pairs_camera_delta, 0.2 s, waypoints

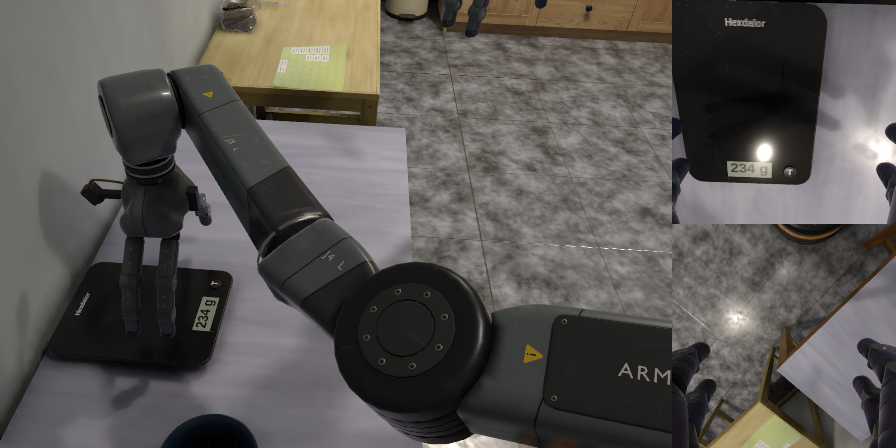R 249 -335 899, -3 75 67, -75 43 -51, 151, tips 22 -87 176, 22 87 176, -22 87 176, -22 -87 176. L -231 69 831, -3 75 66, 6 -66 75, 151, tips 22 108 163, 22 -108 163, -22 -108 163, -22 108 163. Camera 662, 3 -74 -67

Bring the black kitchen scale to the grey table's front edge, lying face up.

R: position x=+0 y=+1 z=+0 | L: position x=-1 y=+0 z=-1 rotation rx=+0.2 ry=+0.0 rz=+0.0 thumb thumb_x=+0 thumb_y=+0 thumb_z=-1 index index_x=+0 index_y=+0 index_z=+0 middle middle_x=+0 middle_y=+0 middle_z=+0 ring ring_x=+0 ring_y=+0 ring_z=+0
